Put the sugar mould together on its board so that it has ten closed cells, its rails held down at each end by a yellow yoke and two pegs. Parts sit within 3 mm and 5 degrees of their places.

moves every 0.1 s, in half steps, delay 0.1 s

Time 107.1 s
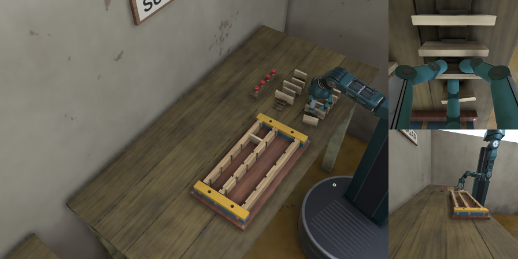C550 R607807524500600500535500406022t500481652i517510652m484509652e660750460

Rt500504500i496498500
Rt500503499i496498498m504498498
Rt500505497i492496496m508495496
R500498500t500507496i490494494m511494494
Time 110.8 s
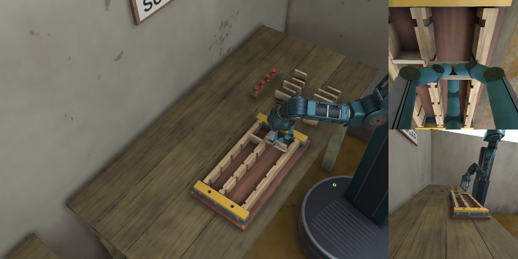C550 R557793472495600494535497406010t500488650i510506650m486508652e631745461

hold
hold
R502502500500500502500
R502504498
R502508498
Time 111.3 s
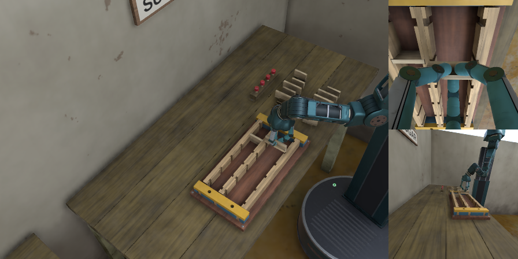C550 R557793472494600494535497406010t500488650i510506650m486508652e632746461

R500510500
R500512500
R500510500
R500506500
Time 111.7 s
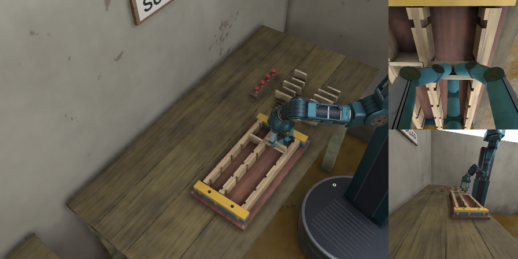C550 R557795472494600494535497406010t500488650i510506650m486508652e632746461

R500502500
hold
hold
R500514500
R500526500500500502500
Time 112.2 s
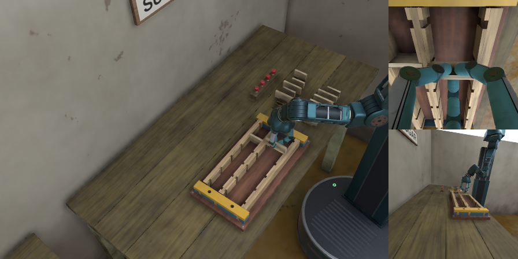C550 R557796472494600494535497406010t500488650i510506650m486508652e632746461

R500530500
R502526500
R502520500
R500514500
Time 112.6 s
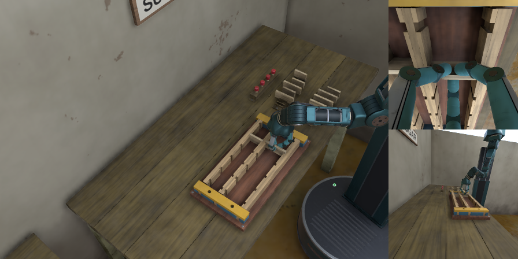C550 R557802472493600494535497406010t500488650i510506650m486508652e633746461

R500508500
hold
hold
hold
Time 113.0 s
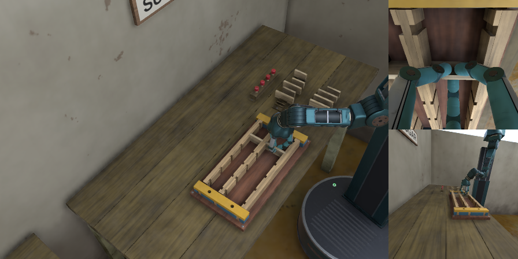C550 R557804472493600494535497406010t500488650i510506650m486508652e633746461

Rt500502499i495497497m509495495
R500498500t500497501i501501500m503498498
Rt500492502i507504502m496502500
Rt500490502i509505502m494503500
Rt500491502i509505503m494503501
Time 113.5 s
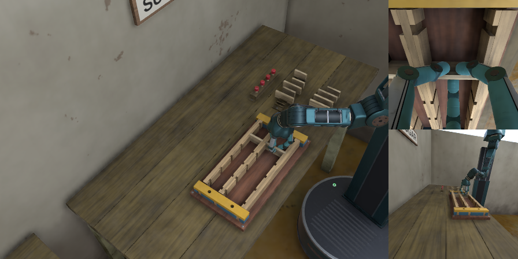C550 R557803472493600494535497406018t500483651i513508651m484509652e633746461

Rt500496501i505503502
Rt500499500i502501500m499501500
hold
R500498500
R500494500
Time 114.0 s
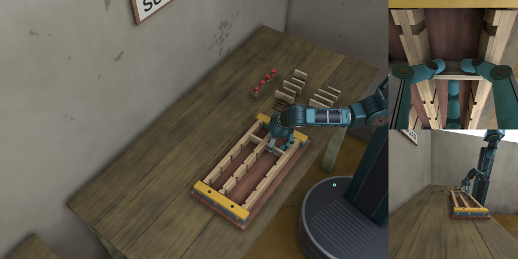C550 R557803472493600494535497406029t500477652i519511652m480511652e633746461

R500486500
R502478500
R514470511500498500500
R537464532500494498500
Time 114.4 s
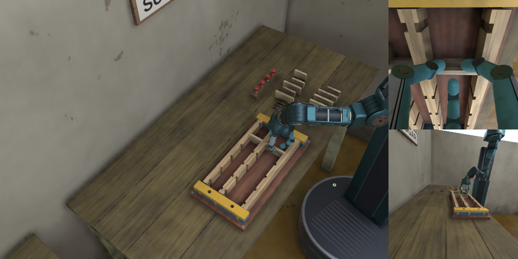C550 R557800472493600494535497406029t500477652i520511652m480511652e633746461

R555470552503492496500
R569484564503492496500
R578494570503492496500
R578500570503492496500
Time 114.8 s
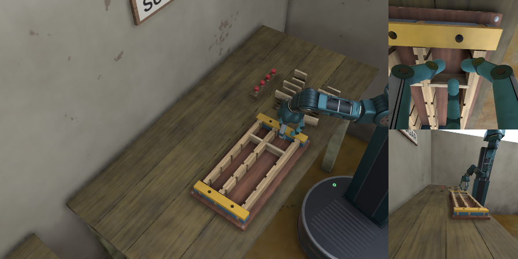C550 R570795484495600495540497409029t500477652i520511652m480511652e642748463

R578502570505492497500
R576502570505490497500
R576504570505490497500
R574508568505492497500
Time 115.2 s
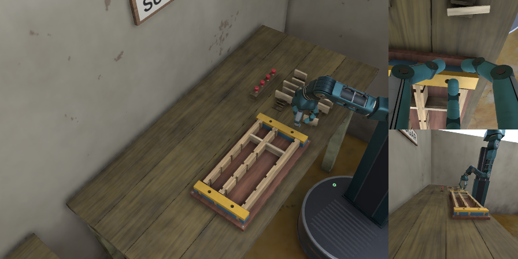C550 R586795499497600497546499411029t500477652i520511652m480511652e656750463

R564516557505492497500
R548522544503494496500
R531524530
R515524515502498498500
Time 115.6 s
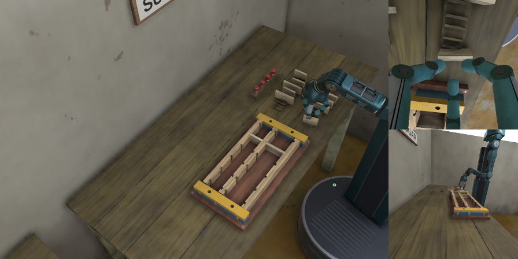C550 R599798511499600499551499414029t500477652i520511652m480511652e662750459

R507518505
hold
hold
hold
R500504500
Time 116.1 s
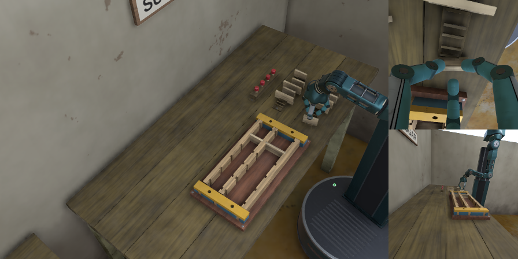C550 R600801512500600500551500414029t500477652i520511652m480511652e663750459

R498512500
R498520500
R500524500
R500520500
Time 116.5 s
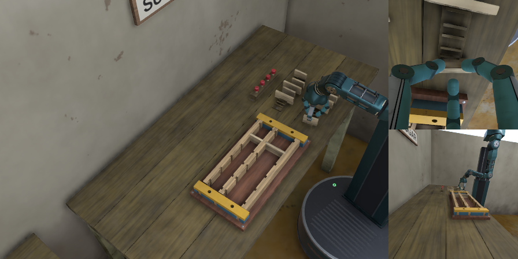C550 R600804512500600500551500414029t500477652i520511652m480511652e663750459

R500512500
hold
R500502500
hold
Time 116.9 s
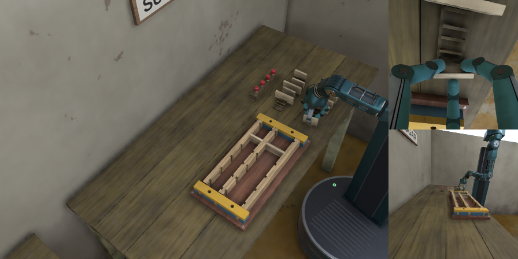C550 R600807512500600500551500414029t500477652i520511652m480511652e663750459

hold
Rt500502500i498499500m502499500
Rt500505500i497498500m504498500
hold
Rt500505500i496498500m504498500
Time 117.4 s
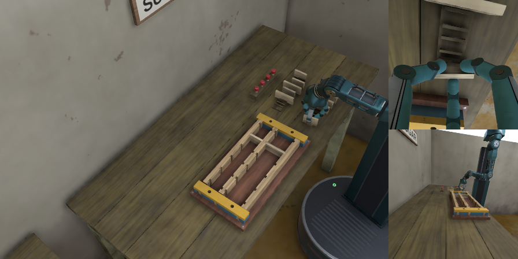C550 R600807512500600500551500414024t500480652i518510652m483510652e663750458

Rt500505500i496498500m504498500
hold
Rt500501499m502499499
Rt500504498i495497497m506497497
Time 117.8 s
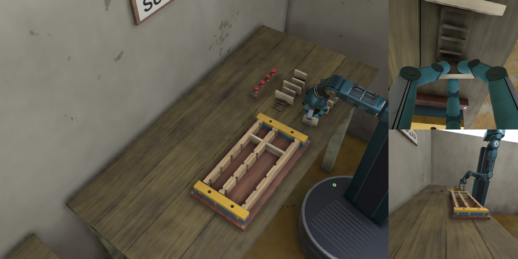C550 R600807512500600500551500414016t500485653i514508652m486508653e663750458

Rt500507497i491495495m510494495
Rt500507497i491495495m510494495
R500498500t500506497m511494494
R500492500t500506497i493496496
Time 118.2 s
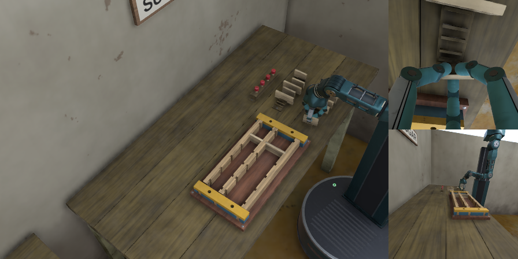C550 R600807512500600500551500414010t500488651i510506650m486508652e663750458

R500482500i494496497m511494495
R500468500
R500456500
R500452500
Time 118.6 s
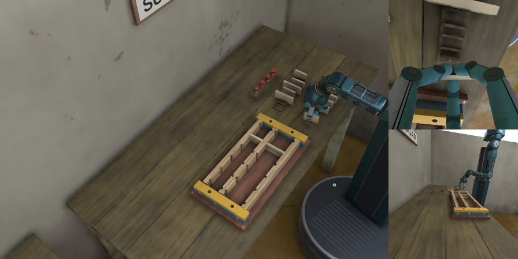C550 R600802512500600500551500414009t500489650i509505650m486508652e663750458

R500456500
R500468500
R500482500
R500492500
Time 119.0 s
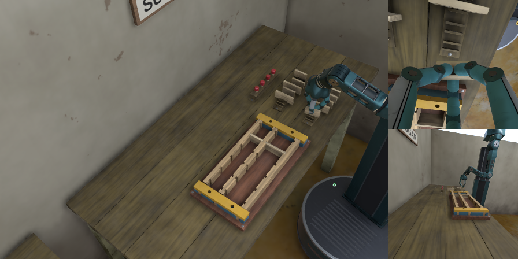C550 R600794512500600500551500414009t500489650i509505650m486508652e662750459

hold
hold
hold
R494490497
R485480495502502498500
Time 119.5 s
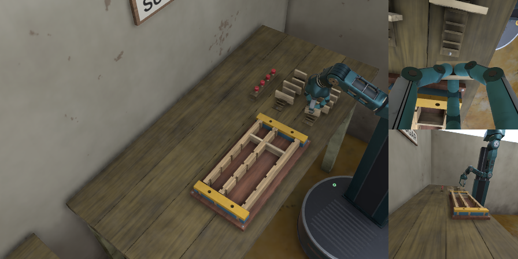C550 R600793512500600500551500414009t500489650i509505650m486508652e662750459

R455478489502506498500
R428482482503508496500
R409488476501508496500
R397494474501510496500
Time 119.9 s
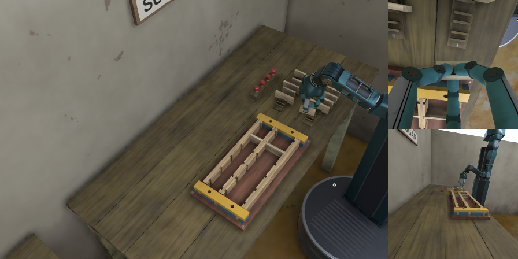C550 R592789510501600502548501412009t500489650i509505650m486508652e655750464

R395498475503510496500
R397500474503510496500
R401502473503510496500
R407506476503510496500
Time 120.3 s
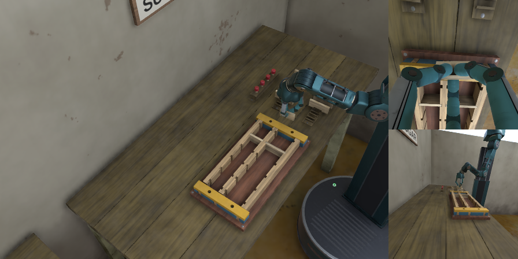C550 R570788504505600503542501409009t500489650i509505650m486508652e636747468

R424510481502508498500
R443512487500506498500
R467514492
R483512495
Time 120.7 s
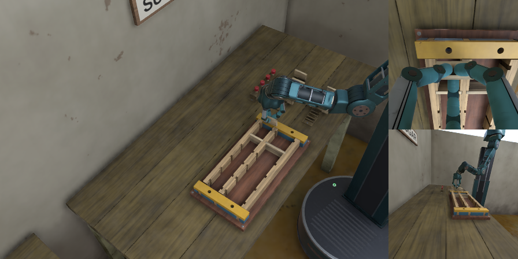C550 R553790500508600504536501407009t500489650i509505650m486508652e620740469

R494508497
hold
hold
R502492502499500504500
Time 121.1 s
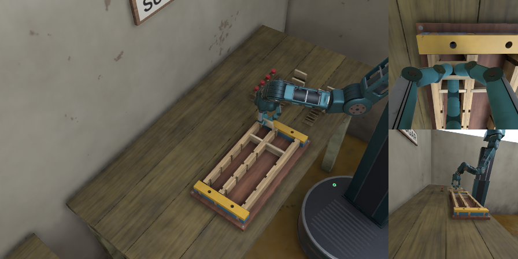C550 R551792499508600504536501407009t500489650i509505650m486508652e618739469

R502486502495500505500
R504488503488502510500
R504494503485502513500
R506500503485500513500
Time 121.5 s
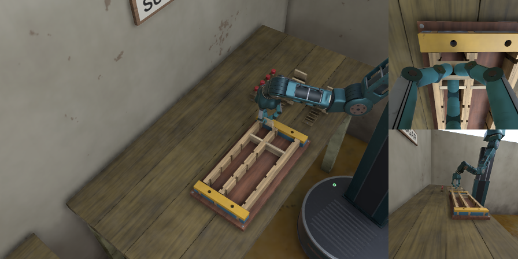C550 R551790499503600500535499406009t500489650i509505650m486508652e619740470

R504504503488500510500
R502510502493500507500
R500514500495500503500
R500510500498500502500
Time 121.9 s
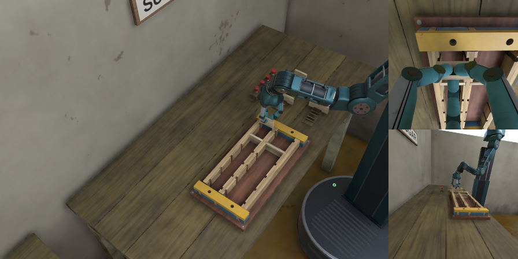C550 R551791500496599491535493407009t500489650i509505650m486508652e623742471

hold
hold
hold
R500502500
R500506500
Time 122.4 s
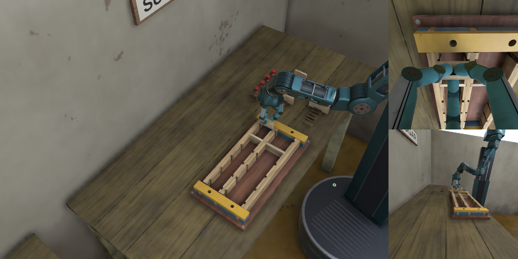C550 R551792500495599490535492407009t500489650i509505650m486508652e624742472

R500508500
R500508500
R500510500
R500512500
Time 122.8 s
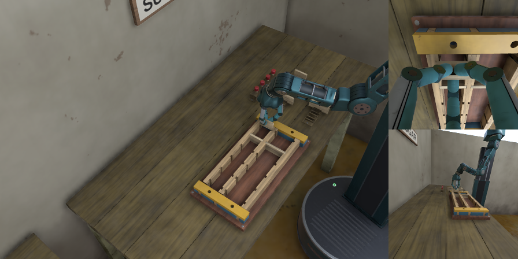C550 R551794500495599490536492407009t500489650i509505650m486508652e624742472

R500508500
hold
hold
R500514500502500502500
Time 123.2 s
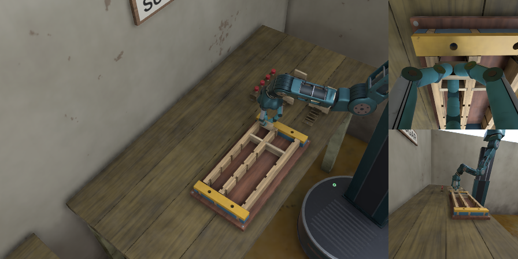C550 R551796500495599490535492407009t500489650i509505650m486508652e624742472

R502528498505498505500
R502528498
R502520500
R500510502t500503499i496498498m510494495
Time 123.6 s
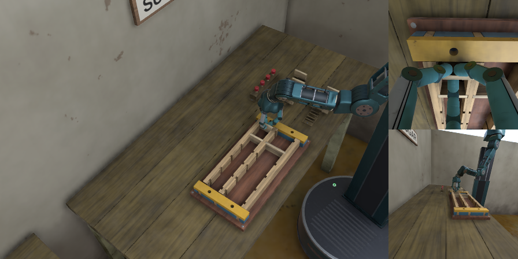C550 R551800499493599492536495407009t500489650i509505650m486508652e626743471

hold
hold
Ri497498498
Rt500502498m509495495
Rt500499500i501500500m506497497
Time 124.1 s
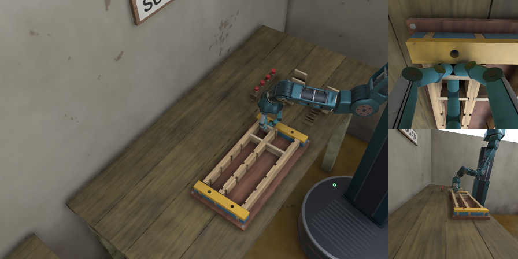C550 R551801500493599492536495407009t500489651i509505650m486508652e626743471

R500498500t500493501i506504502m500500499
R500494498t500489502i510506503m495503500
R500490498t500489502i510506503m495503500
R504484501m495503500
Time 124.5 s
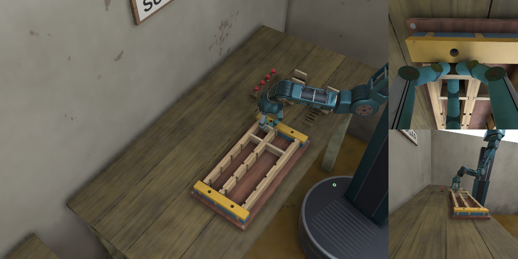C550 R551801499493599492536495407018t500483652i514508651m484509652e626743471

R513478507t500498500m498501500
R535476517500502498500i501500500
R559478530503502496500
R580486538
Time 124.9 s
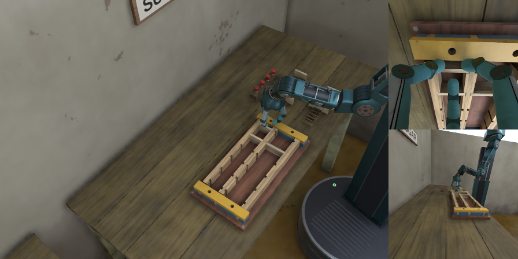C550 R555796501493599492536495407030t500477652i520511653m480511652e628744471

R589494544503500496500
R593498547505500497500
R593500547505500497500
R593502545503500496500
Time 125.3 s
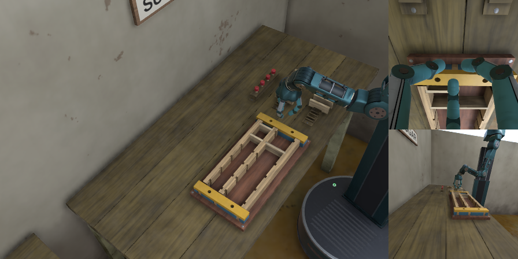C550 R573794511495600495535497407029t500477652i520511653m480511652e641748470

R591500544503500496500
R591500546505500497500
R591502546505500497500
R589508544503502494500
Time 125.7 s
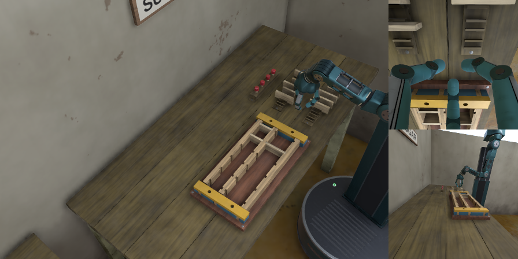C550 R592794521497600497535499406029t500477652i520511653m480511652e652749466

R584514541503502494500
R565520533
R546524523502500498500
R528524514
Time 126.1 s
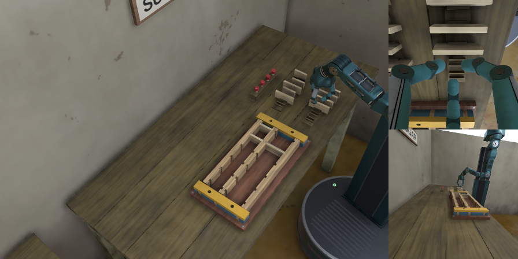C550 R610797529499600499535499406029t500477652i520511653m480511652e658750463

R513520507
hold
R500502500
hold
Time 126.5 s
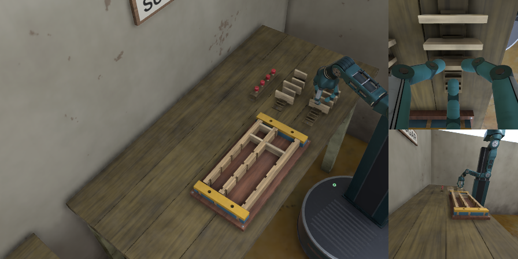C550 R614801531499600500535500406029t500477652i520511653m480511652e658750462

hold
R500506500
R500512500
R500520500
R498524500
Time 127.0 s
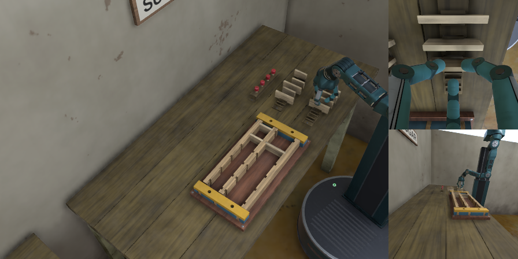C550 R614802531500600500535500406029t500477652i520511653m480511652e658750461

R498522500
R500514500502500500500
R500506500
hold
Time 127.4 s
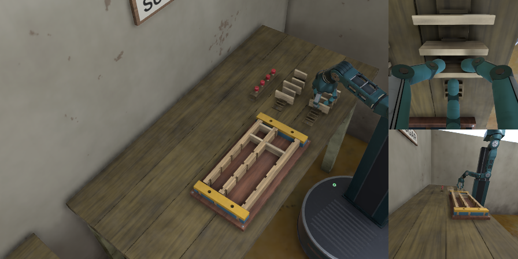C550 R613807531500600500535500406029t500477652i520511653m480511652e659750461

hold
Rt500502500i497498500m502499500
Rt500505500i495497500m504498500
hold
Rt500505500i495497500m504498500
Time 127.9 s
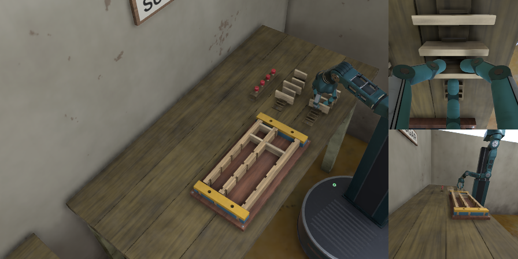C550 R613807531499600500535501406025t500479652i518510653m482511652e659750461

Rt500504500m504498500
Rt500501500i498499499m501499500
Rt500504498i494497497m505497497
Rt500507497i490494495m509495495
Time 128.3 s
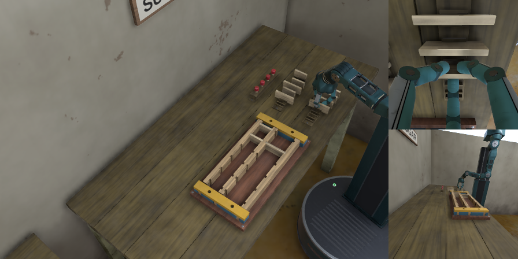C550 R613807531499600501535501406016t500484652i513508653m485509653e659750461

R500498500t500508496i489494494m511494494
R500488500m510494495
R500472500
R500452500i493496496
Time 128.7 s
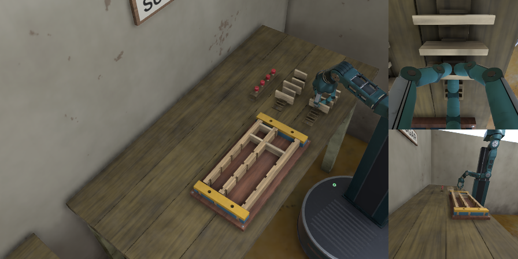C550 R613806531499600501535501406009t500489650i509505650m486508652e659750461

R500440500
R500448500t500503499
R500466500
R500484500
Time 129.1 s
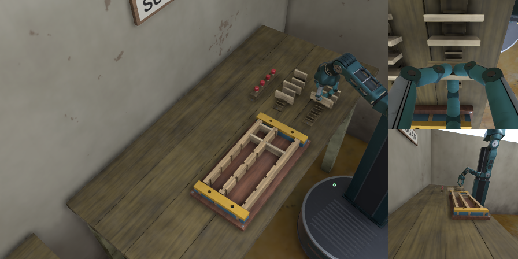C550 R613795531499600501535501406009t500489650i509505650m486508652e658750462

hold
hold
R495490495
R486480487
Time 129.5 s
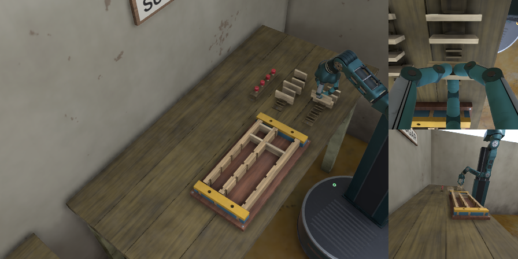C550 R613793531499600501535501406009t500489650i509505650m486508652e658750462

R466478467498500500500
R447482447498500502500
R432490432497500504500
R425496424497500504500
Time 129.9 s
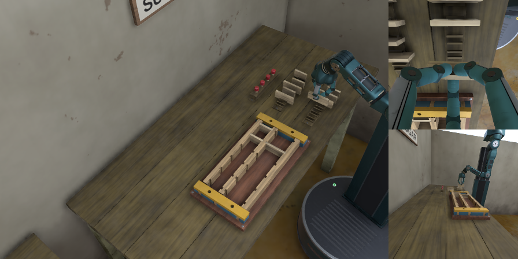C550 R607789525499600500535500406009t500489650i509505650m486508652e657750463

R423498424497500504500
R423500424495500503500
R421500423495500503500
R423500424497498504500
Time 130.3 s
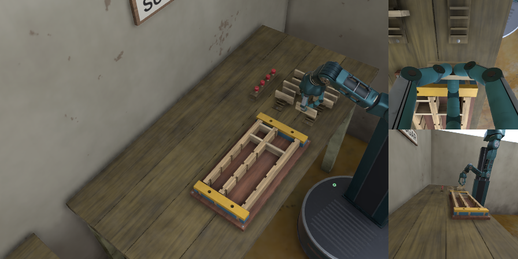C550 R591788508497600498535499406009t500489650i509505650m486508652e655750464

R425502426497498504500
R430506429497500504500
R444512442497500504500
R459514457
